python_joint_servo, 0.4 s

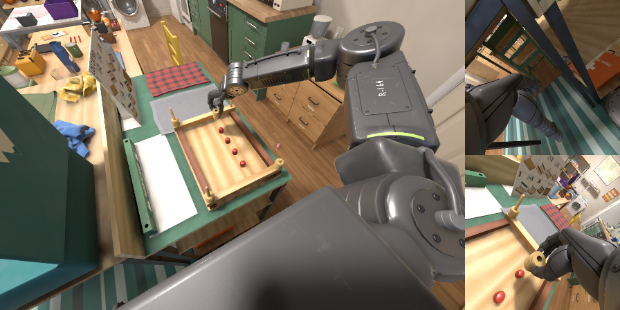R joints 104 48 -123 96 67 -36 49, 603 -221 988, 3 1 -100, 97 25 3, 22, tips 13 20 104, 20 56 105, 5 54 105, -9 36 47, -18 35 42. L joints -64 54 -13 117 -49 -30 97, 141 320 720, 0 0 -100, -100 0 0, 81, tips 13 10 103, 18 -89 104, 3 -90 105, -11 -90 102, -24 -88 86. Torso joints 770. Base. Camera 115 -33 1435, 50 -26 -83, -47 -88 0
right.servo_j([1.809, 0.839, -2.146, 1.667, 1.164, -0.623, 0.861])
right.gripper.move(0.022)
right.move_thumb(0.013, 0.020, 0.104)
right.move_index(0.020, 0.056, 0.105)
right.move_middle(0.005, 0.054, 0.105)
right.move_ring(-0.009, 0.036, 0.047)
right.move_little(-0.018, 0.035, 0.042)
left.servo_j([-1.117, 0.945, -0.230, 2.044, -0.860, -0.515, 1.698])
left.gripper.move(0.081)
left.move_thumb(0.013, 0.010, 0.103)
left.move_index(0.018, -0.089, 0.104)
left.move_middle(0.003, -0.090, 0.105)
left.move_ring(-0.011, -0.090, 0.102)
left.move_little(-0.024, -0.088, 0.086)
torso.move(0.770)
base.move(0.000, 0.000, 0.000)

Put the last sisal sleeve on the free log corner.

right.servo_j([1.702, 0.791, -2.061, 1.227, 1.655, -0.562, 0.222])
right.gripper.move(0.007)
right.move_thumb(0.016, 0.041, 0.098)
right.move_index(0.018, 0.044, 0.101)
right.move_middle(0.005, 0.045, 0.101)
right.move_little(-0.018, 0.035, 0.043)
left.servo_j([-1.119, 0.945, -0.229, 2.045, -0.861, -0.516, 1.699])
